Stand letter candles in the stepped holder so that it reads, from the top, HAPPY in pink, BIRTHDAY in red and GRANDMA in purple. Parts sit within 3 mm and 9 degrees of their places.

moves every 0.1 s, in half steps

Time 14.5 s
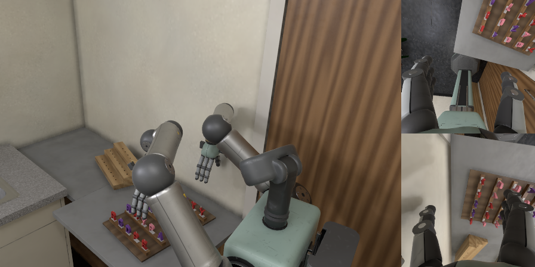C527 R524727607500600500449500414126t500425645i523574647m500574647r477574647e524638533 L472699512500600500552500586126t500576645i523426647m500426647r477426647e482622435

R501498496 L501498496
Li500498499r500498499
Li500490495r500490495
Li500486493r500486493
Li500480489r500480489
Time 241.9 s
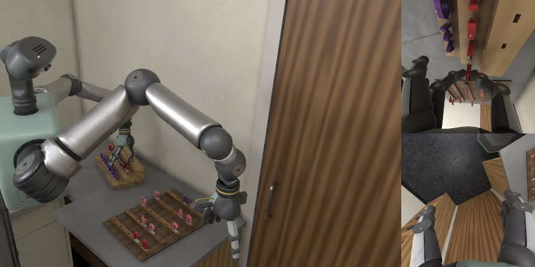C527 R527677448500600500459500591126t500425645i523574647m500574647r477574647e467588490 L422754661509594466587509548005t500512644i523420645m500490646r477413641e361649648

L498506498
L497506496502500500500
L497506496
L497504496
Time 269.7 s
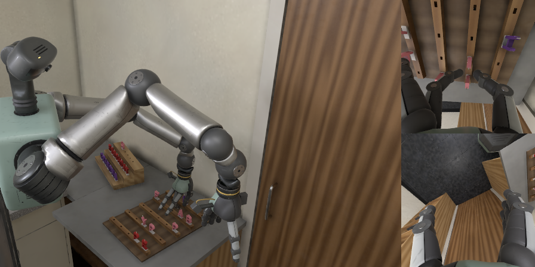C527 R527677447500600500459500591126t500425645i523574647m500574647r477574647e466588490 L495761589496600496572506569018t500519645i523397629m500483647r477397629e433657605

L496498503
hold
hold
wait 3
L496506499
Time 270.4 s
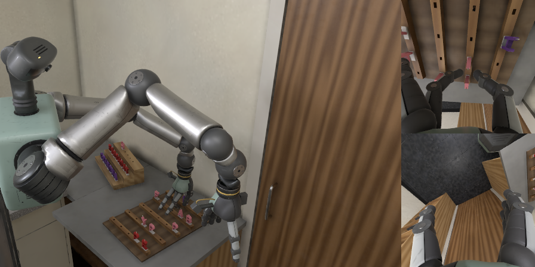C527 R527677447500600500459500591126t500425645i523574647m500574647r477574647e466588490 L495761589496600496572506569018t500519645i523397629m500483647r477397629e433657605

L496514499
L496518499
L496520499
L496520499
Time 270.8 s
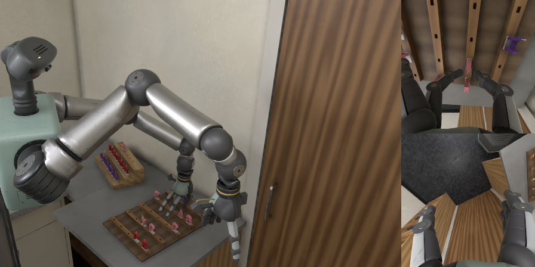C527 R527677447500600500459500591126t500425645i523574647m500574647r477574647e466588490 L495765589496600496572506569018t500519645i523397629m500483647r477397629e433659603

L496516499
L496512501
L496508501
hold
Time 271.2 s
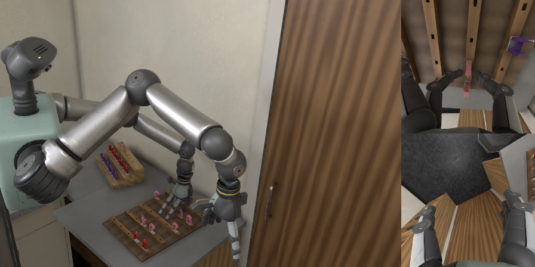C527 R527677447500600500459500591126t500425645i523574647m500574647r477574647e466588490 L495769589496600496572506569018t500519645i523397629m500483647r477397629e433661602

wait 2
Lt500496500m500504500
Lt500494500m500505500
Lm500505500
Lt500494500m500505500
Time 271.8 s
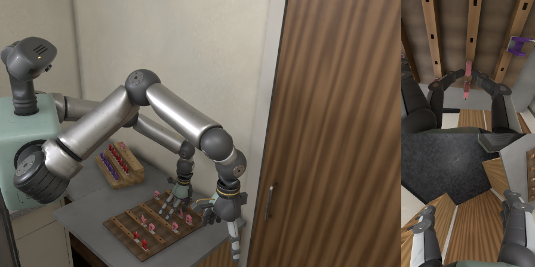C527 R527677447500600500459500591126t500425645i523574647m500574647r477574647e466588490 L495769589496600496572506569010t500515645i523397629m500487647r477397629e433661602

Lt500494500m500505500
Lt500499499m500502499
Lt500496498i500502501m500507497r500501501
Lt500493496i500506505m500513494r500504504
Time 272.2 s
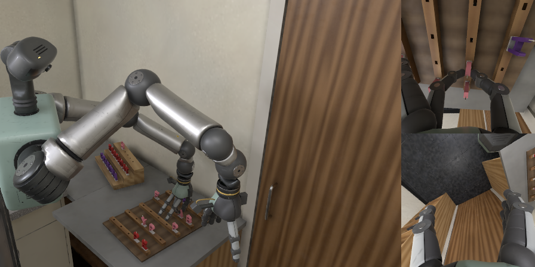C527 R527677447500600500459500591126t500425645i523574647m500574647r477574647e466588490 L495769589496600496572506569007t500513645i523398629m500488647r477397629e433661602

Lt500490496i500506505m500515493r500507506
Lt500491496i500506505r500507506
L496492499t500491496i500506505r500506505
L496480499i500507505r500507505
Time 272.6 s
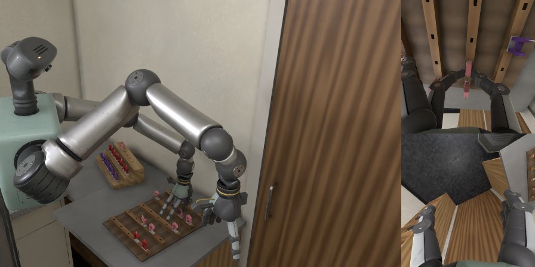C527 R527677447500600500459500591126t500425645i523574647m500574647r477574647e466588490 L495768589496600496572506569005t500512645i523405635m500489646r477404635e433661602

L496466503i500507504r500506504
L493456505i500507504r500505503
L486454514i500507504r500505503
L474458530i500507504r500506503
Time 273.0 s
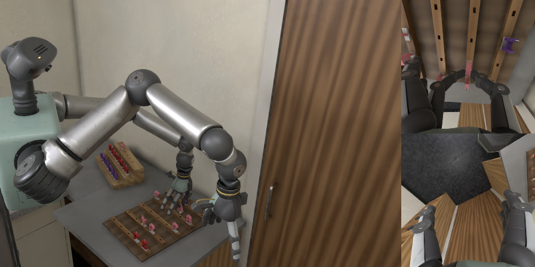C527 R527677447500600500459500591126t500425645i523574647m500574647r477574647e466588490 L494760590496600496572506569005t500512645i523413640m500489646r477411640e432656607

L461462550500502500500i500507504r500506503
L450468566500504500500i500507503r500505503
L443474576498506500500r500505503
L438480582
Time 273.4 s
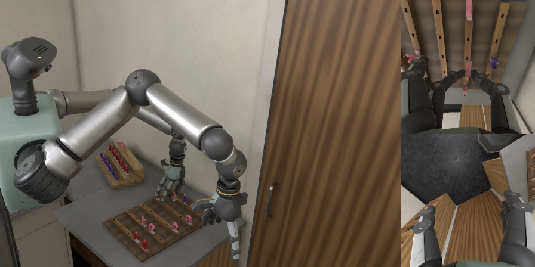C527 R527677447500600500459500591126t500425645i523574647m500574647r477574647e466588490 L484753604496600496574506567005t500512645i523421644m500489646r477418643e421651621

L436482583500504500500e446478555
L434484583500506500500e445480551
L436486583500506500500e446484545
L436490585500504502500
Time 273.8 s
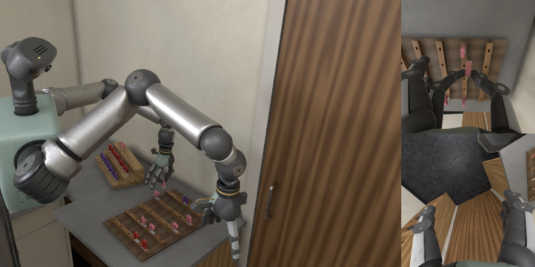C527 R527677447500600500459500591126t500425645i523574647m500574647r477574647e466589490 L471750623496600496576505564005t500512645i523422645m500489646r477420645e407646634

L436488585500504502500
L436490583500506500500
L436490585500506500500
L434488585500504500500
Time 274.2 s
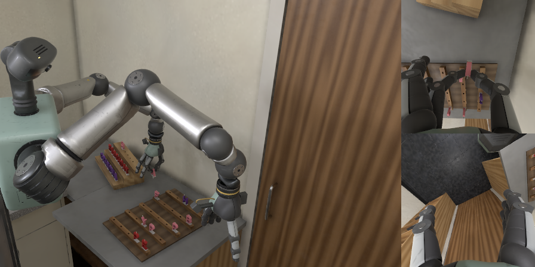C527 R527677448500600500459500591126t500425645i523574647m500574647r477574647e466588490 L457748642496600496579506561005t500512645i523422645m500489646r477420645e394644642

L436488585500504500500
L436488583500504500500
L436488583500506502500e463488512
Re502502498 L436488585e469488509
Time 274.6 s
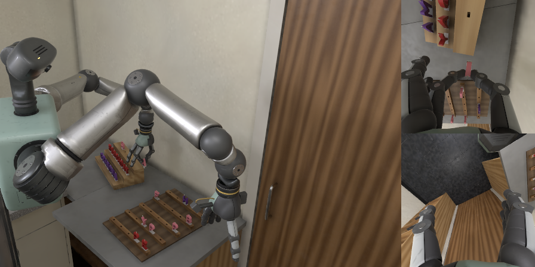C527 R526677448500600500459500591126t500425645i523574647m500574647r477574647e466589489 L443746661495600496581506558005t500512645i523422645m500489646r477420645e382641646

L436488583502504500500e471494509
L438488582500506500500
L436494581500506500500
L438492580502504500500
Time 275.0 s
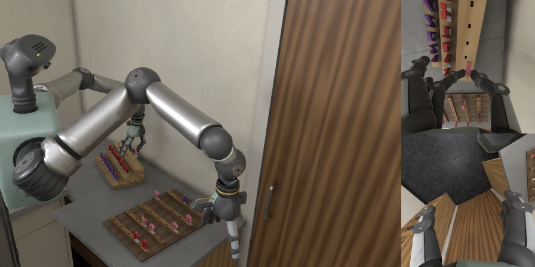C527 R526677448500600500459500591126t500425645i523574647m500574647r477574647e467588490 L429744680495600496583506555005t500512645i523422645m500489646r477420645e376640647

L441490576502504500500
L446492569500504502500
L454496558500504502500
L461498549
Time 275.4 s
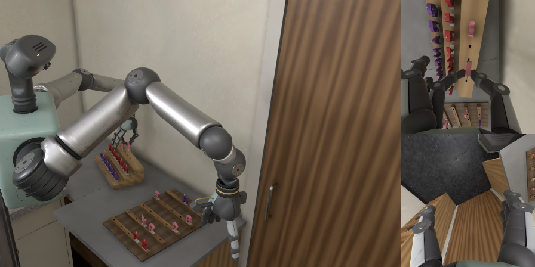C527 R526677448500600500459500591126t500425645i523574647m500574647r477574647e467588490 L417744697495600497585506552005t500512645i523422645m500489646r477420645e376642647

L469500537502502500500
L477506524
L488506512
hold
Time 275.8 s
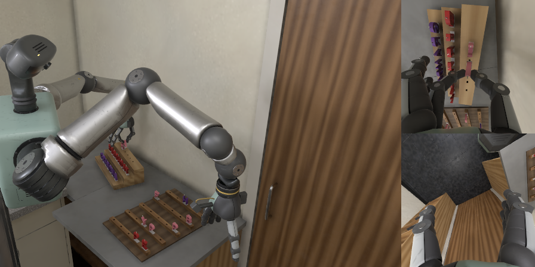C527 R526677448500600500459500591126t500425645i523574647m500574647r477574647e467588490 L413745703495600497585506552005t500512645i523422645m500489646r477420645e379644646

hold
hold
hold
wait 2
L499498492
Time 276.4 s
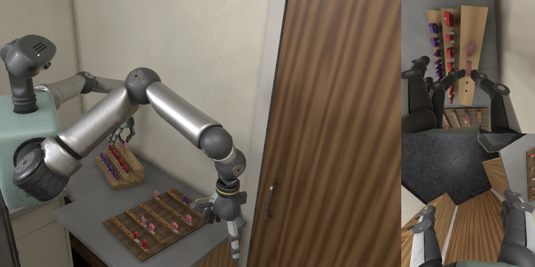C527 R527677448500600500459500591126t500425645i523574647m500574647r477574647e467588490 L413745703495600497585506552005t500512645i523422645m500489646r477420645e379644646

L498498490
hold
hold
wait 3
L497500496
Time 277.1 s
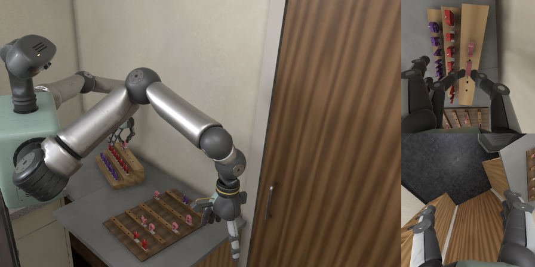C527 R527677448500600500459500591126t500425645i523574647m500574647r477574647e467588490 L413745703495600497585506552005t500512645i523422645m500489646r477420645e378644646

L497504496
L499506496498502500500
L499506496
L499506496500500502500
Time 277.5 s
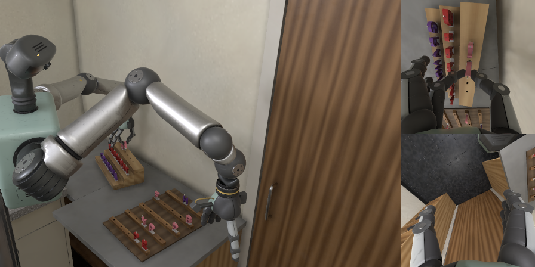C527 R526677448500600500459500591126t500425645i523574647m500574647r477574647e467588490 L413747703495600496586507551005t500512645i523422645m500489646r477420645e381646646

L497506494
L497506494
L497504496
L499502496
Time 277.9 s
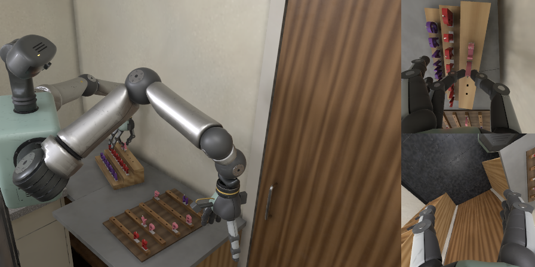C527 R526677448500600500459500591126t500425645i523574647m500574647r477574647e467588490 L413749703494600497586507551005t500512645i523422645m500489646r477420645e382647645

L499502494
L497504494
L497504496
L497506496
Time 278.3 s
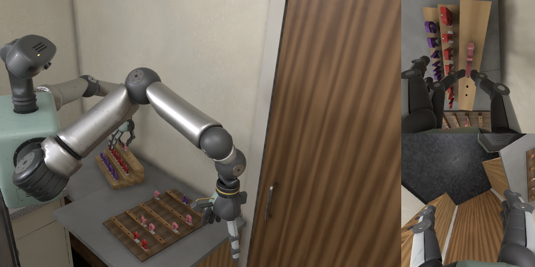C527 R527677448500600500459500591126t500425645i523574647m500574647r477574647e467588490 L413750703494600497586507551005t500512645i523422645m500489646r477420645e382648645

L497506494
L497506494
L497506496
L499504496
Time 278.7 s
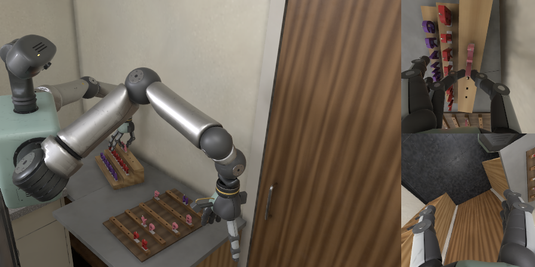C527 R526677448500600500459500591126t500425645i523574647m500574647r477574647e467588490 L413752703494600497586507551005t500512645i523422645m500489646r477420645e383650645

L499502496
hold
hold
hold
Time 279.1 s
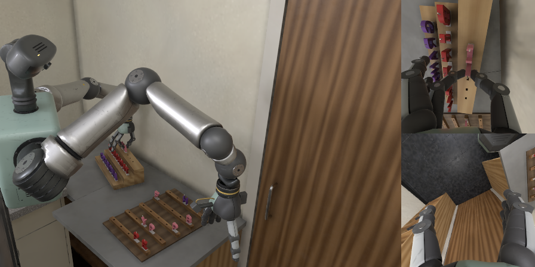C527 R527677448500600500459500591126t500425645i523574647m500574647r477574647e467588490 L413753703494600497586507551005t500512645i523422645m500489646r477420645e384650644

Lt500496498m500508497
Lt500499500m500501500
Lt500501500m500499500
hold
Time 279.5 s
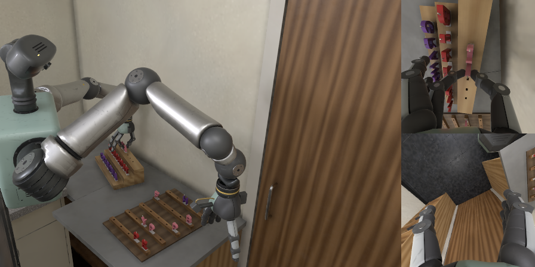C527 R526677448500600500459500591126t500425645i523574647m500574647r477574647e467588490 L413753703494600497586507551007t500513645i523422645m500488647r477420645e384650644

Lt500501500m500499500
Lt500501500i500498499r500499499
Lt500505500i500497499m500496500r500497498
hold
Li500494497r500494497
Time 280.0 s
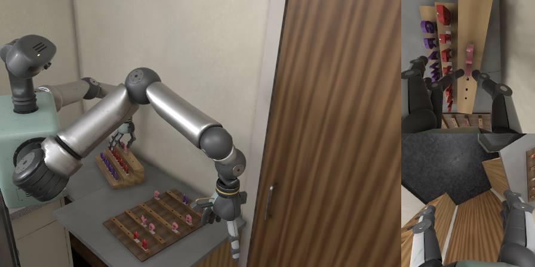C527 R527677448500600500459500591126t500425645i523574647m500574647r477574647e467588490 L413753703494600497586507551015t500517645i523419643m500484647r477418643e384650644

Li500488493r500488493
Li500484490r500487491
Li500485490r500488491
L499488494i500489492r500489492
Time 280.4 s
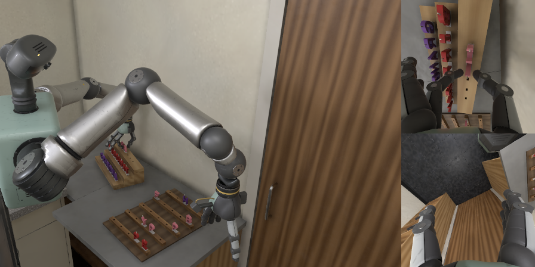C527 R527677448500600500459500591126t500425645i523574647m500574647r477574647e467588490 L413753703494600497586507551017t500518645i523403634m500483647r477405635e384650644

L499472492
L501462482i500496497r500495496
L508458462500498500500i500497498
L517462441r500499499
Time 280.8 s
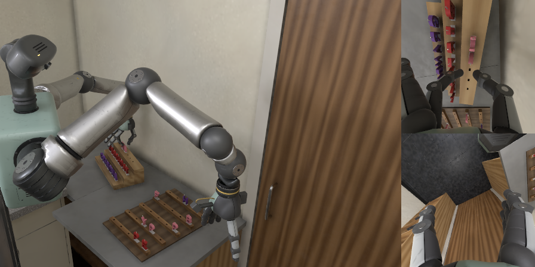C527 R527677448500600500459500591126t500425645i523574647m500574647r477574647e467588490 L415745698494600497585507552017t500518645i523397629m500483647r477398630e377644647

L526470421500496500500
L532482408
L535492401500496500500
L537500399500496500500
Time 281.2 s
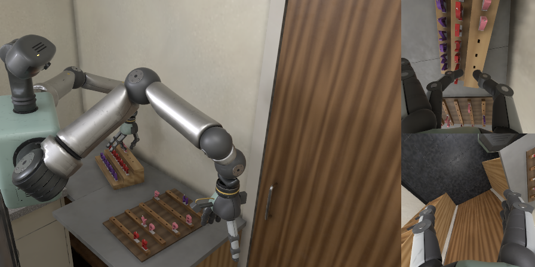C527 R526677448500600500459500591126t500425645i523574647m500574647r477574647e467588490 L422743678494600497584506554017t500518645i523397629m500483647r477398629e367640648

L537504399498496498500
L535508398498494498500e512498500
L535510399e522500497
L537508399500496500500
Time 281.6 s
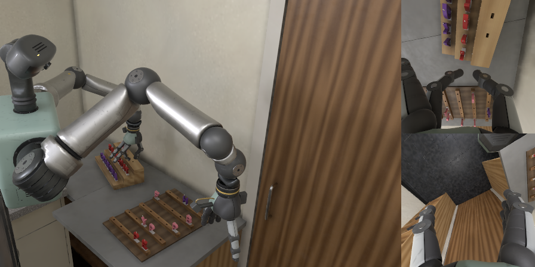C527 R526677448500600500459500591126t500425645i523574647m500574647r477574647e467588490 L430745656495600496582506557017t500518645i523397629m500483647r477398629e368640648

L535510399500496500500
L537510399500496498500
L537512397500496498500
L537510397500496500500
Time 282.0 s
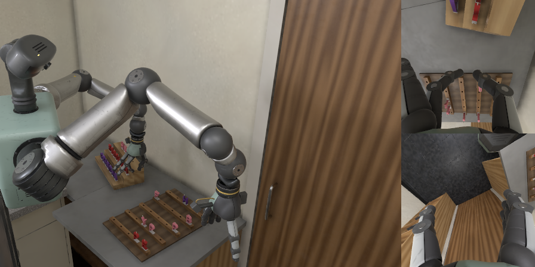C527 R527677448500600500459500591126t500425645i523574647m500574647r477574647e467588490 L439748634495600497580506560017t500518645i523397629m500483647r477398629e376643647

L535510399500496500500e560508485
L535510399500494500500e566510480
L535510401e563512478
L537512399500496498500
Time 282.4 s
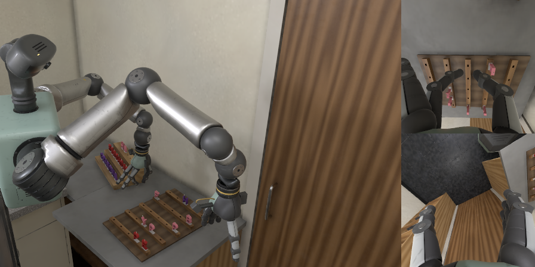C527 R527677448500600500459500591126t500425645i523574647m500574647r477574647e467587490 L447751612495600497578506563017t500518645i523397629m500483647r477398629e389645643

L537510399500496498500
L537508399500496498500
L535512399500496500500
L535512399500496500500
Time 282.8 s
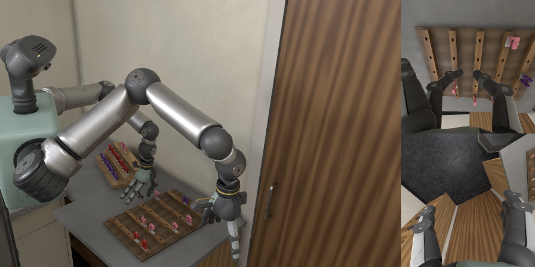C527 R527677447500600500459500591126t500425645i523574647m500574647r477574647e467588490 L455753590495600497575506566017t500518645i523397629m500483647r477398629e405650635

L533512402500496500500e569520447
L532512408500496498500e562518446
L529514415500496498500e558518444
L525514427500496498500e549518448
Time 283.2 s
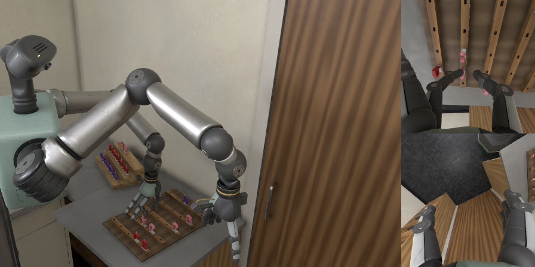C527 R527677447500600500459500591126t500425645i523574647m500574647r477574647e467588490 L463756570496600497573505568017t500518645i523397629m500483647r477398629e419654623

L521512440
L513512455500498500500
L508514470
L504512485
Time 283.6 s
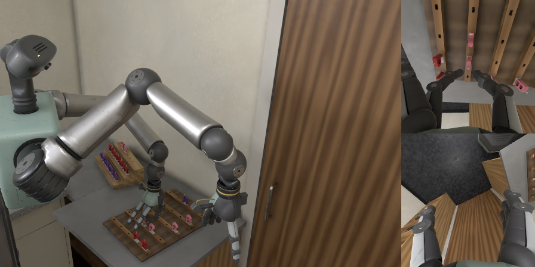C527 R527677447500600500459500591126t500425645i523574647m500574647r477574647e467588490 L466760561496600497572505569017t500518645i523397629m500483647r477398629e425658615

L499506494
hold
hold
hold
hold
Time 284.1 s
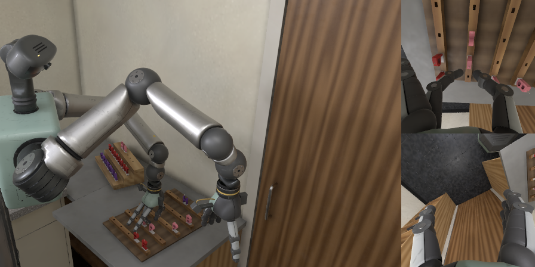C527 R527677447500600500459500591126t500425645i523574647m500574647r477574647e467588490 L466760561496600497572505569017t500518645i523397629m500483647r477398629e426658614

L497498505
L497498507
hold
hold
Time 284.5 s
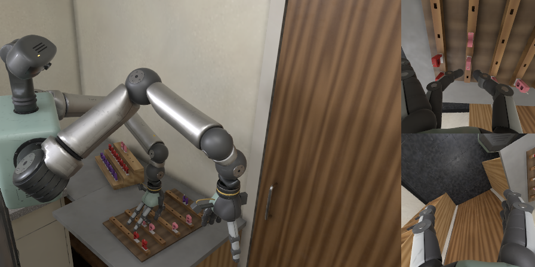C527 R527677447500600500459500591126t500425645i523574647m500574647r477574647e467588490 L466760562496600496572505569017t500518645i523397629m500483647r477398629e425658615

hold
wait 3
L496506501
L496514499498498500500
L494520499
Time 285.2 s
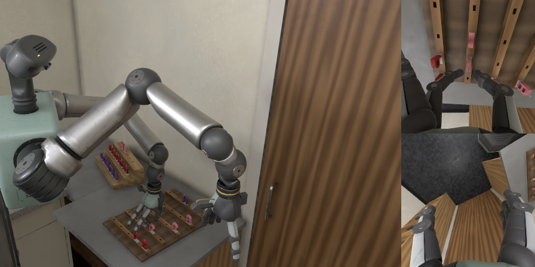C527 R527677447500600500459500591126t500425645i523574647m500574647r477574647e467588490 L466762562496600496572506569017t500518645i523397629m500483647r477398629e425659614

L496522501
L496520501
L496518501
L498514500
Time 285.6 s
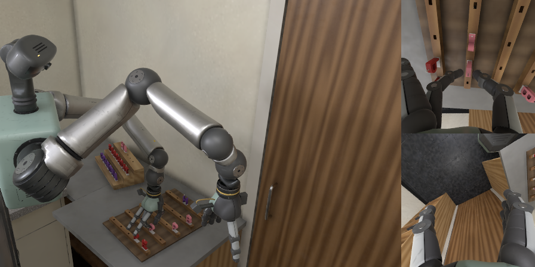C527 R527677447500600500459500591126t500425645i523574647m500574647r477574647e467588490 L465767562496600496572506569017t500518645i523397629m500483647r477398629e425662614

L498508498
hold
L498500500
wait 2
Lt500498500m500502500
Lt500495500m500505500
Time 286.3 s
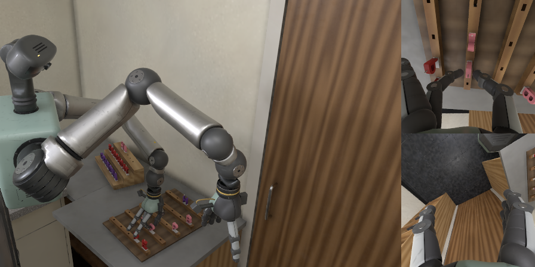C527 R527677447500600500459500591126t500425645i523574647m500574647r477574647e467588490 L465768562496600496572506569016t500518645i523397629m500484647r477398629e425663613

Lm500505500
Lt500495500m500505500
Lt500495500m500506500
Lt500495500m500506500
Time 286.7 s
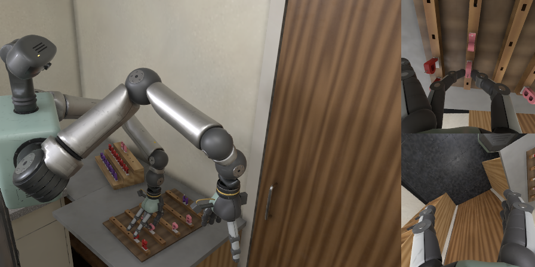C527 R527677447500600500459500591126t500425645i523574647m500574647r477574647e467588490 L465768562496600496572506569007t500513645i523397629m500489648r477398629e425663613

Lt500497499m500506498r500501501
Lt500494497i500503503m500511494r500505504
L496498501t500491495i500507506m500515491r500506505
L498486500i500508506m500514493r500506505
